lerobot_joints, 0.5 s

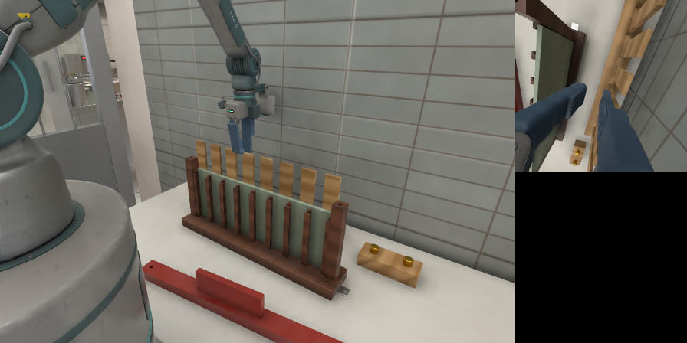R joints -28 50 86 -1 44 102, 586 291 232, 0 -1 -100, 96 29 0, 25. Torso joints 310. Base. Camera 102 -425 534, 54 74 -40, 80 -60 0
{"j1.pos": -27.8, "j2.pos": 50.2, "j3.pos": 86.1, "j4.pos": -0.7, "j5.pos": 43.8, "j6.pos": 101.6, "grip.pos": 28, "t1.pos": 310.5, "forward.pos": 0.0, "left.pos": 0.0, "turn_left.pos": 0.0}

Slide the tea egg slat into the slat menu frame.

{"j1.pos": -36.0, "j2.pos": 52.1, "j3.pos": 80.1, "j4.pos": -0.2, "j5.pos": 47.9, "j6.pos": 109.2, "grip.pos": 28, "t1.pos": 310.4, "forward.pos": 0.0, "left.pos": 0.1, "turn_left.pos": 0.0}
